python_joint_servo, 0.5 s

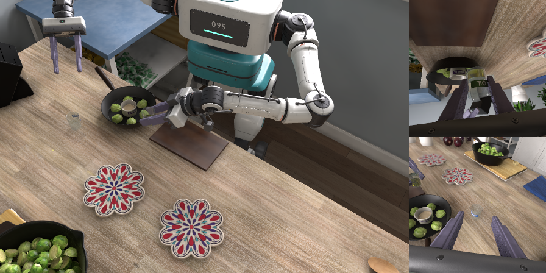R joints 115 115 -97 118 -67 59 -29, 418 -426 158, 71 41 -58, 50 -87 0, 62. L joints 78 28 -78 101 99 -45 159, 455 -116 96, 5 -82 -58, 100 6 -1, 42. Torso joints 196. Base. Camera 1140 329 978, -60 -22 -77, -37 93 3
right.servo_j([2.015, 2.003, -1.699, 2.066, -1.173, 1.037, -0.500])
right.gripper.move(0.062)
left.servo_j([1.370, 0.488, -1.369, 1.758, 1.728, -0.793, 2.770])
left.gripper.move(0.042)
torso.move(0.196)
base.move(0.000, 0.000, 0.000)

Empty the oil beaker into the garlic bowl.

right.servo_j([2.017, 2.003, -1.696, 2.065, -1.171, 1.040, -0.499])
left.servo_j([1.405, 0.168, -1.410, 1.533, 1.703, -0.815, 2.649])
left.gripper.move(0.039)
torso.move(0.195)
